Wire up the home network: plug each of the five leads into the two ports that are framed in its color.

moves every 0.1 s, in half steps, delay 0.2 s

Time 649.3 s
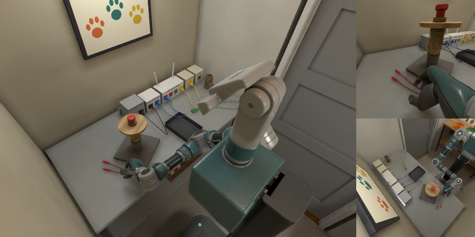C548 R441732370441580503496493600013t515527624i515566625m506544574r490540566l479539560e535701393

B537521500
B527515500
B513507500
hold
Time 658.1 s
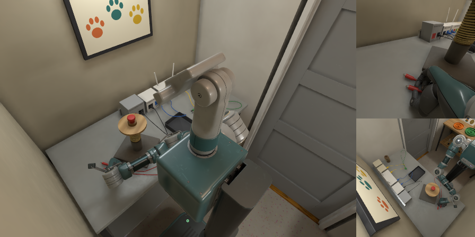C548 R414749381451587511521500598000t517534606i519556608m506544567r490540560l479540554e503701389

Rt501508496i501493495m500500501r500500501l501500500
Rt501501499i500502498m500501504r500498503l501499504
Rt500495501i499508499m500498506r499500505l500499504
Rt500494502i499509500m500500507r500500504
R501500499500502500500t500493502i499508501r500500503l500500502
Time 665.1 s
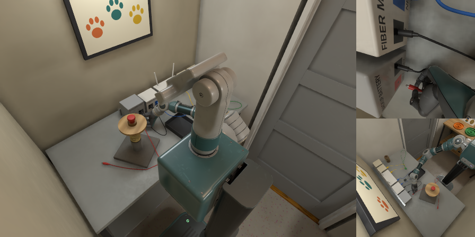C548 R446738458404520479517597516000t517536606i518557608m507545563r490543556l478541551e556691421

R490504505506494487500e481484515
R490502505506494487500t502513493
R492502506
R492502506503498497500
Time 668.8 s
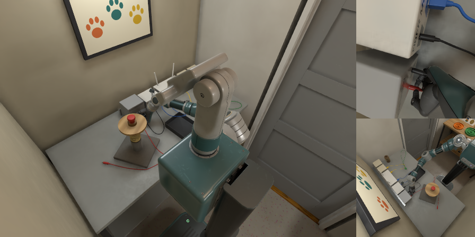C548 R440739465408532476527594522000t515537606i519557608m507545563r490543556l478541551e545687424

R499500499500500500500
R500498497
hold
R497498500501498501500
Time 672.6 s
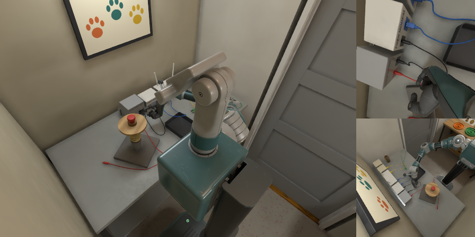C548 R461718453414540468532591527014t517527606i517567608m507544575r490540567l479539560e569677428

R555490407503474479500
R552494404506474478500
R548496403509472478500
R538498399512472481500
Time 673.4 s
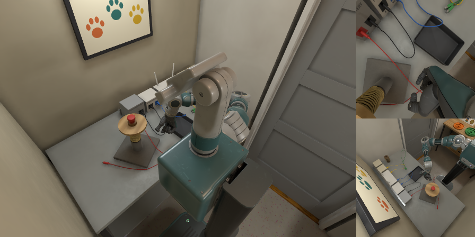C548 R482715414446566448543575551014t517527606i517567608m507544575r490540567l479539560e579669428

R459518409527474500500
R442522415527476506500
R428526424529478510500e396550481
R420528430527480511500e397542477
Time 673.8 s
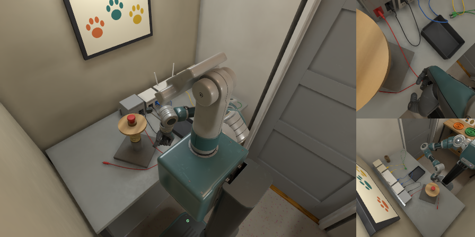C548 R478718394459578452534562571014t517527606i517567608m507544575r490540567l479539560e563680427

R415528439528482514500e402536471
R411528446526484516500e408530465
R408528449526486516500e412522463
R404528456528488514500e412514460
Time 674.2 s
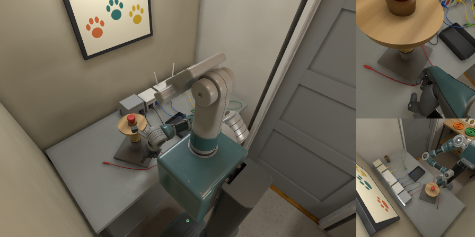C548 R462724379460583462517547587014t517527606i517567608m507544575r490540567l479539560e541690422

R402526465529492516500e413508459
R402520483530498511500e413502459
R403512506531508507500e416494459
R415504531530518503500e425486464
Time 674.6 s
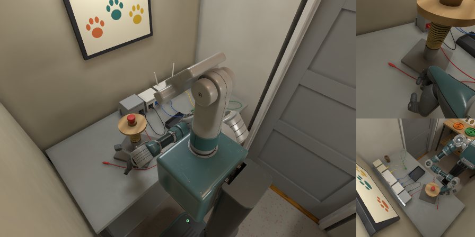C548 R441730371453585476504530595014t517527606i517567608m507544575r490540567l479539560e521693413

R433498553524526497500e439482472
R448506561518528495500e452484475
R459524557514526494500e461490475
R471540541511518494500
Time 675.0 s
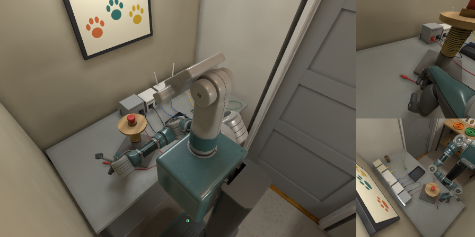C548 R424732376450587496511511599014t517527606i517567608m507544575r490540567l479539560e505691405

R484548523506510497500
R493540507503504500500
hold
R501502499500500500500
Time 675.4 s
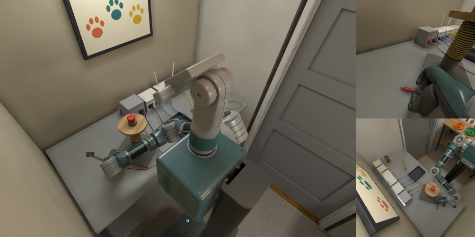C548 R416739388455588513528500596014t517527606i517567608m507544575r490540567l479539560e499690400

hold
R501500499
R499502499
R497504500
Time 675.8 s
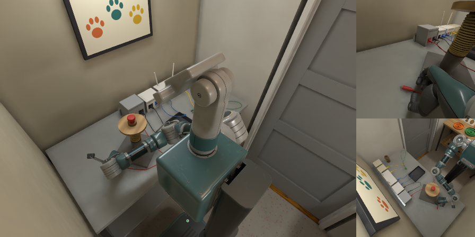C548 R416742388455588513528500596014t517527606i517567608m507544575r490540567l479539560e499691399

R493506502
R492506503
R492506503
R494506503
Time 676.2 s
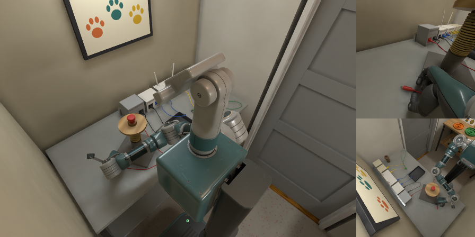C548 R415743389455588513528500596014t517527606i517567608m507544575r490540567l479539560e499691399

R494506503
R493506502
R492506503
R493506505
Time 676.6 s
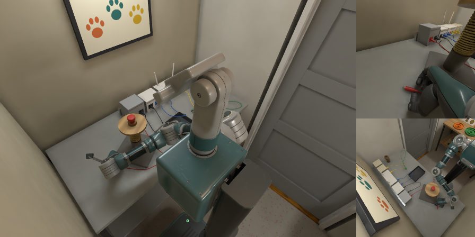C548 R413744390455588513528500596014t517527606i517567608m507544575r490540567l479539560e498691398

R496508502
R496510499
R501500499m499500500
hold
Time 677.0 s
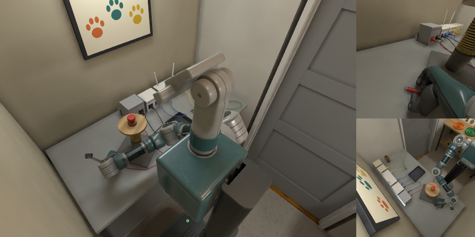C548 R412745391455588513528500596014t517527606i517567608m507544575r490540567l479539560e498691397

R500500500
hold
hold
hold
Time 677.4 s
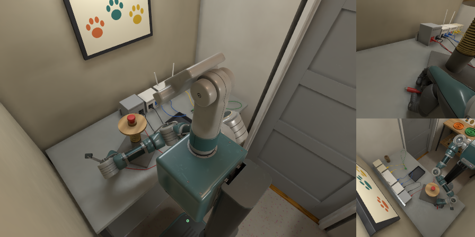C548 R412745391455588513528500596013t517527606i517567608m506544574r490540567l479539560e498691397

hold
R500502497t500503500i500497500
Rt500505500i500495500
hold
Ri500495500
Rt500502500i501495500
Ri501495500
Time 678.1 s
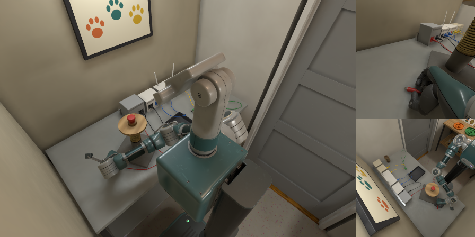C548 R412745391455588513528500596007t517531606i518563608m506544574r490540567l479539560e498691397

Rt500502500i501495500
Rt500503500i500495500
Rt500503500i500495500
Rt500503500i500495500
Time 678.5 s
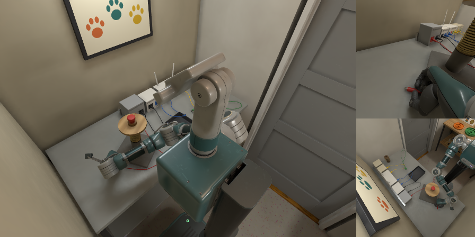C548 R412745391455588513528500596002t517534607i519557608m506544574r490540567l479539560e498691397

Rt500503500
Rt500503500i500497499
Rt500503500
Rt500504500i500498499
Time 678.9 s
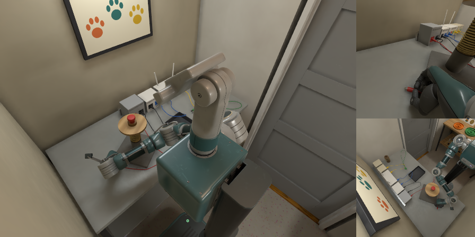C548 R412745391455588513528500596000t517537607i519553609m506544574r490540567l479539560e498691397

Rt500505500
Rt500501499r500500499
Rt501502498i501496498m501500498r500500497l500500498
Rr500500498
Rt500498499i500501499
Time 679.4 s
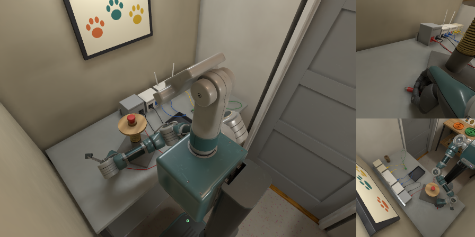C548 R412745391455588513528500596000t517540607i519553608m506544574r490540566l479539560e498691397

Rt500492500i499510500m500500501r500500501l500500501
Rt500488501i498515500
Rt500489502i498513500
Rt500493501m500500501r500500501
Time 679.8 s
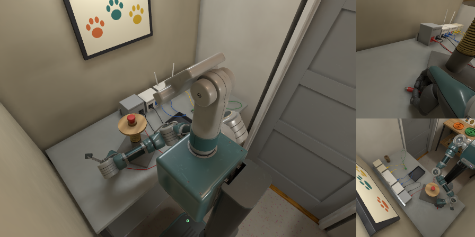C548 R412745391455588513528500596000t518536606i519557608m506544573r490540565l479539558e498691397

Rt500497499
Rm500500501
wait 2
R504500498
R510494495
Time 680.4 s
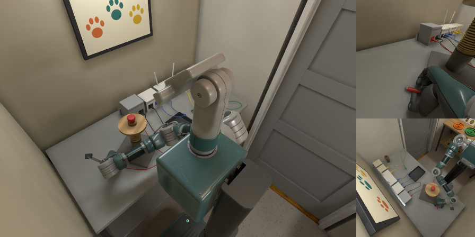C548 R412745391455588513528500596014t518527606i517567608m506543574r490540566l478539559e497691397

R517486494m499501501
R520482493
R520482493m500500499
R513490495m500500499
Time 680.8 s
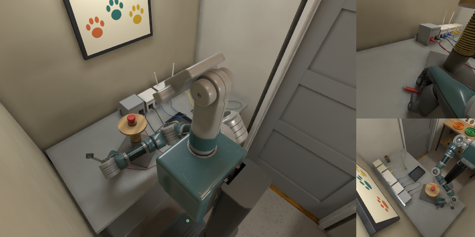C548 R414744390455588513528500596014t518527606i517567608m506544575r490540566l478539559e499692398

hold
hold
hold
hold
R500498497
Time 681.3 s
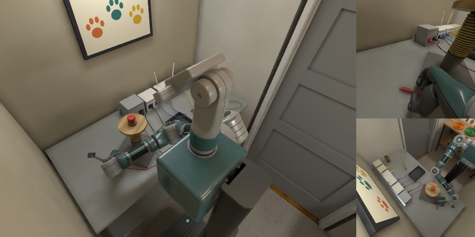C548 R416742389455588513528500596014t518527606i517567608m506544574r490540566l478539559e500692400

hold
R500498497
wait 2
R499502499
R494504500
R493506502
R493508502
R493508502
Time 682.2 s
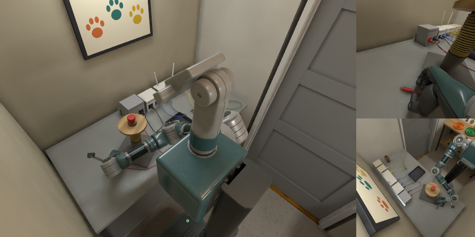C548 R415742389455588513528500596014t518527606i517567608m506544574r490540566l478539559e500692399

R493508502
R493506502
R493506502
R494508503
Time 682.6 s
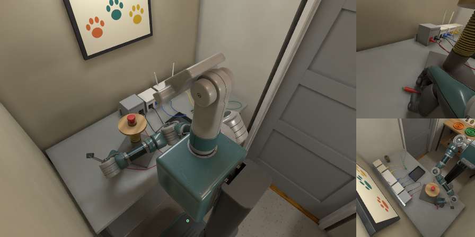C548 R414744390455588513528500596014t518527606i517567608m506544574r490540566l478539559e499692398

R494508503
R493508502
R501500499
Rm501500501
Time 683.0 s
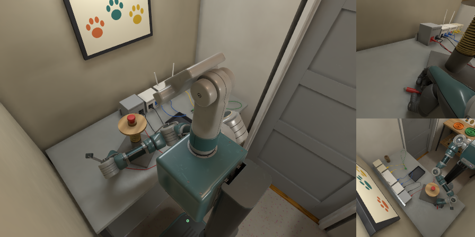C548 R412745391455588513528500596014t518527606i517567608m506544574r490540566l478539559e498692397

R503500497
hold
hold
hold
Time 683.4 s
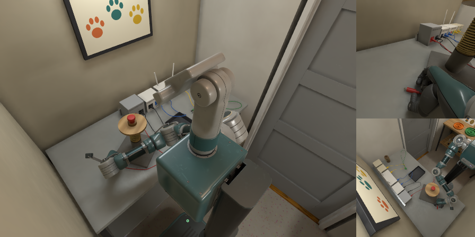C548 R412745391455588513528500596014t518527606i517567608m507543575r490540566l478539559e498692397

hold
R501502499t500502500i500497500
Rt500505500i501495500
hold
Ri501495500
Ri500495500
Rt500501500i500495500
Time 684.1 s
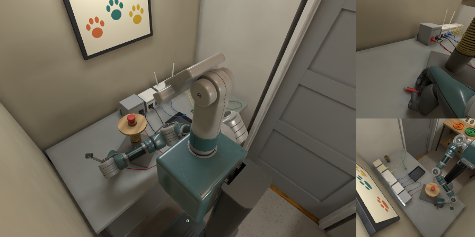C548 R412745391455588513528500596008t518530606i518563608m507543575r490540566l478539559e498692397

Rt500502500i500495500
Rt500503500i501495500
Rt500504500i501495500
Rt500504500i501495500
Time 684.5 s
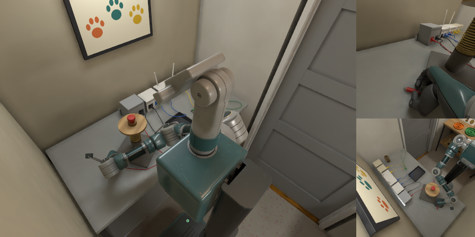C548 R412745391455588513528500596003t518532606i518558608m507543575r490540566l478539559e498692397

hold
Rt500503500i500498500
Rt500503500
Rt500503500
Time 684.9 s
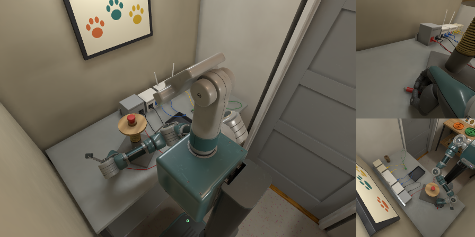C548 R412745391455588513528500596000t518537606i520551608m507543575r490540566l478539559e498692397

Rt500504500
Rt500500499
Rt500502498i500497498m500500498r500500499
Rr500500498l501500499
Rt500499500i500502499
Rt500492500i499510500m499500500r500501500l501500500
Rt500488501i498515500m500500501r500500501l500500501
R500502497t500489502i498513501
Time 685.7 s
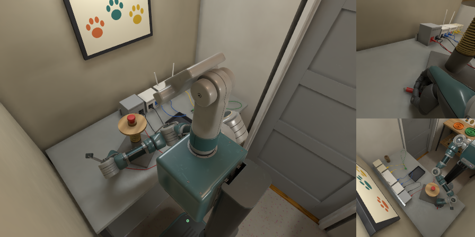C548 R413745391455588513528500596000t517539606i519552607m507544573r490540564l479539558e498692397

Rt500494500m500500501
Rm500500501
hold
hold
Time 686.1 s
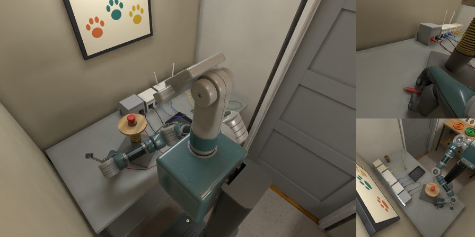C548 R413745391455588513528500596013t517527606i517567608m506543574r490540566l479539559e498692397

hold
R501502499
R507498495
R513494495
R517490496
R518488495i500500499
R513492495
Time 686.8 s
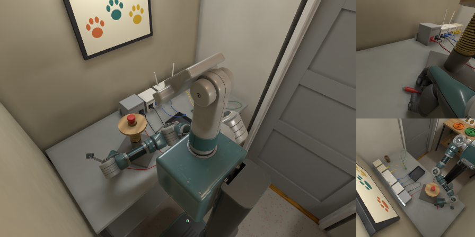C548 R414745390455588513528500596013t517527606i517567608m506543575r490540566l479539559e499692398

hold
R501500499
hold
R500500497500502500500t500498500i500502500
R493500499500510500500
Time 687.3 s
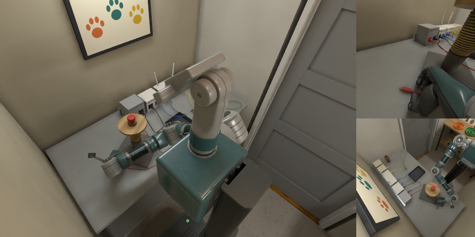C548 R416743390455588513528500596013t517527606i517567607m506543575r490540566l479539559e501693399

R486502498500520500500
R481502497500526500500
R481502494500526500500
R481502497500524500500
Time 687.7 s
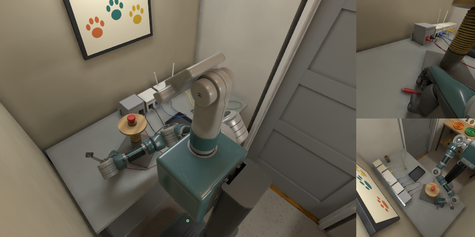C548 R414744390457588517537500593016t518525606i517569607m506543575r490540566l479539559e498693396

R483502498500524500500
hold
R497498497501506501500
hold
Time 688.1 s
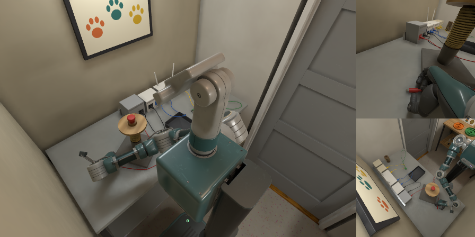C548 R410744390460588525553500585016t518525606i517569607m506543575r490540566l479539559e491692387

R501500499500500500500
hold
R501504499
R501508499
R501510499
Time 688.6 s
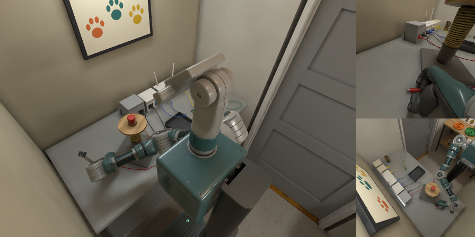C548 R410744390460588525554500584016t518525606i517569607m506543575r490540566l479539559e490692386

R501510499
R501512499e497498500
R503516500i499501501e499498501
R503496500e503502500
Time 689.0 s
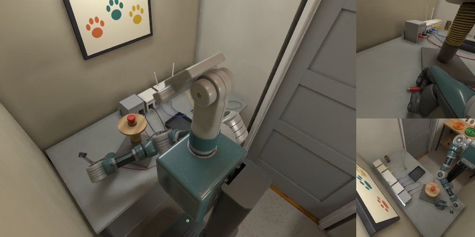C548 R410746390460588525554500584016t518525606i518568607m506543575r490540566l479539559e490692385

hold
R504496501
hold
hold
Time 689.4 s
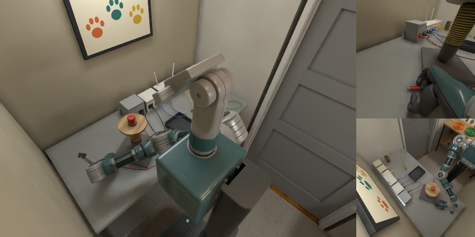C548 R410746390461588525554500584016t518525606i517569608m506543575r490540566l479539559e490692385

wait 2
R504502496500496500500
R504504490500492500500
R504506487499490501500
R502506489499488501500
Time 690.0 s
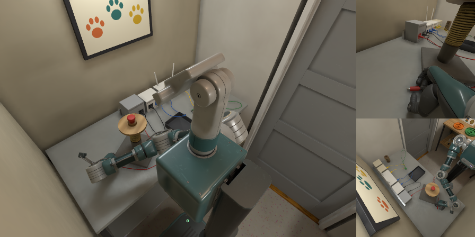C548 R410746390460588525553500585016t518525606i517568608m506543575r490540566l479539559e490692385

R501506490500486503500i500500499
R501506490501486501500
R502506489500484500500
R502504489500482500500
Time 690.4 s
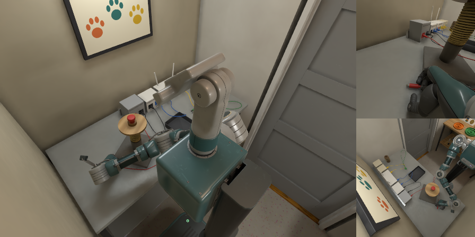C548 R410747388458588521546500589016t518525606i517569608m506543575r490540566l479539559e493693386

R501504490500480500500i500500501
R498504490500480500500
R498502490500480500500
R500502494500484500500i500499500
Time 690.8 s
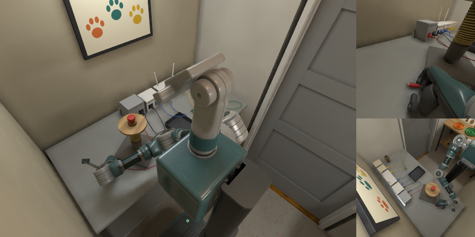C548 R410749386456588516534500594016t518525606i517569607m506543575r490540566l479539559e495694389

R501502501
R502502507
hold
hold
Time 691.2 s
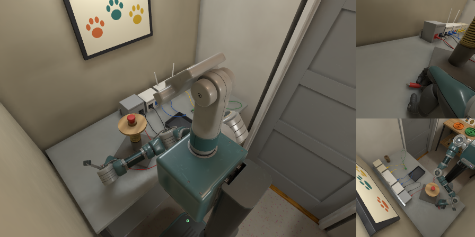C548 R410749385455588511523500597016t518525606i517568607m506543575r490540566l479539559e497695392

hold
R497502500i499501501
R494502500t500502500i500498501
Rt500505500i500496501
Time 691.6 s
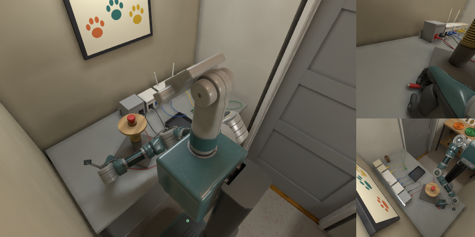C548 R410749385455588511523500597015t518525606i517567607m506543575r490540566l479539559e498695392

hold
Rt500504500i501495500
Ri501495500
Rt500502500
